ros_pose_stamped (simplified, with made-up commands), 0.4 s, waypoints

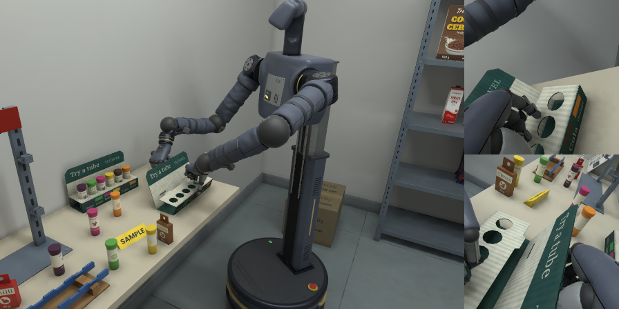R 551 -82 867, -15 21 -97, 81 59 0, 30, tips 15 16 124, 15 80 125, 7 43 73, -10 40 65, -21 39 59. L 452 -8 848, 8 -27 -96, 19 95 -25, 53, tips 15 0 124, 15 -93 126, 6 -44 74, -10 -41 66, -21 -39 60. Base. Camera 888 1129 1502, -43 -82 -39, -89 45 4
right_pose: {position: {x: 0.5509, y: -0.0821, z: 0.8665}, orientation: {x: -0.449, y: -0.884, z: -0.060, w: 0.116}}
right_gripper: {position: 0.0302}
right_thumb: {thumb_x: 0.0148, thumb_y: 0.0163, thumb_z: 0.1244}
right_index: {index_x: 0.0149, index_y: 0.0799, index_z: 0.1253}
right_middle: {middle_x: 0.0066, middle_y: 0.0431, middle_z: 0.0733}
right_ring: {ring_x: -0.0096, ring_y: 0.0398, ring_z: 0.0650}
right_little: {little_x: -0.0212, little_y: 0.0393, little_z: 0.0587}
left_pose: {position: {x: 0.4523, y: -0.0083, z: 0.8483}, orientation: {x: 0.091, y: 0.986, z: -0.132, w: 0.051}}
left_gripper: {position: 0.0534}
left_thumb: {thumb_x: 0.0150, thumb_y: -0.0001, thumb_z: 0.1243}
left_index: {index_x: 0.0149, index_y: -0.0933, index_z: 0.1257}
left_middle: {middle_x: 0.0061, middle_y: -0.0436, middle_z: 0.0745}
left_ring: {ring_x: -0.0099, ring_y: -0.0406, ring_z: 0.0663}
left_little: {little_x: -0.0210, little_y: -0.0393, little_z: 0.0597}
base: {forward: 0.0000, left: 0.0000, turn_left: 0.000}

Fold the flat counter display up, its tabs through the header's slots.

right_pose: {position: {x: 0.5478, y: -0.0773, z: 0.8621}, orientation: {x: -0.451, y: -0.883, z: -0.058, w: 0.114}}
right_gripper: {position: 0.0356}
right_thumb: {thumb_x: 0.0148, thumb_y: 0.0117, thumb_z: 0.1244}
right_index: {index_x: 0.0149, index_y: 0.0816, index_z: 0.1253}
right_middle: {middle_x: 0.0066, middle_y: 0.0432, middle_z: 0.0738}
right_ring: {ring_x: -0.0097, ring_y: 0.0399, ring_z: 0.0654}
right_little: {little_x: -0.0211, little_y: 0.0393, little_z: 0.0591}
left_pose: {position: {x: 0.4526, y: -0.0084, z: 0.8477}, orientation: {x: 0.091, y: 0.986, z: -0.131, w: 0.052}}
left_gripper: {position: 0.0528}
left_thumb: {thumb_x: 0.0153, thumb_y: -0.0005, thumb_z: 0.1243}
left_index: {index_x: 0.0152, index_y: -0.0925, index_z: 0.1259}
left_middle: {middle_x: 0.0061, middle_y: -0.0429, middle_z: 0.0745}
left_ring: {ring_x: -0.0100, ring_y: -0.0408, ring_z: 0.0654}
left_little: {little_x: -0.0214, little_y: -0.0392, little_z: 0.0590}
